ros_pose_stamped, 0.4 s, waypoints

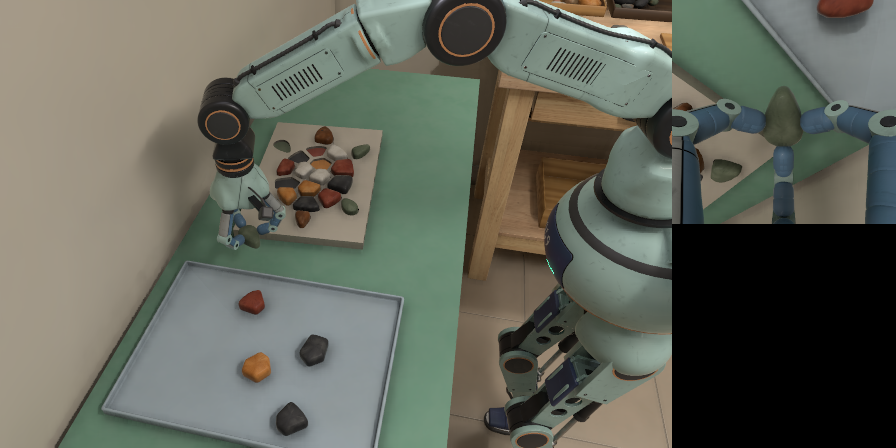R 656 84 72, 0 -1 -100, 98 19 0, 31, tips 0 -25 133, 20 12 133, -19 10 133. Base. Camera 418 768 765, 9 -72 -69, -99 -10 -1
pose: {position: {x: 0.6562, y: 0.0835, z: 0.0716}, orientation: {x: 0.637, y: 0.771, z: -0.003, w: 0.002}}
gripper: {position: 0.0306}
thumb: {thumb_x: 0.0000, thumb_y: -0.0249, thumb_z: 0.1327}
index: {index_x: 0.0204, index_y: 0.0117, index_z: 0.1329}
middle: {middle_x: -0.0188, middle_y: 0.0104, middle_z: 0.1329}
base: {forward: 0.0000, left: 0.0000, turn_left: 0.000}

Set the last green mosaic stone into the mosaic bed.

pose: {position: {x: 0.6599, y: -0.0676, z: 0.0722}, orientation: {x: 0.637, y: 0.770, z: -0.005, w: 0.003}}
gripper: {position: 0.0161}
thumb: {thumb_x: 0.0000, thumb_y: -0.0189, thumb_z: 0.1296}
index: {index_x: 0.0134, index_y: 0.0046, index_z: 0.1279}
middle: {middle_x: -0.0128, middle_y: 0.0064, middle_z: 0.1289}
